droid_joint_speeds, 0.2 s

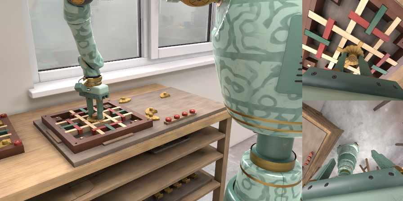R joints 98 47 -93 130 -122 107 -131, 346 -167 304, 0 0 -100, 0 -100 0, 110. L joints 61 94 -110 94 100 -44 -22, 221 585 60, 0 0 -100, 54 84 0, 37. Torso joints 407. Base. Camera -698 349 438, 94 2 -33, 2 -100 -1

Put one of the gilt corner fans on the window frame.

[0.00, 0.00, 0.00, 0.00, 0.00, 0.00, 0.00, 0.00, 0.01, 0.06, 0.03, 0.05, 0.00, -0.05, 0.02, 0.66, 0.000, 0.000, 0.000, 0.00]
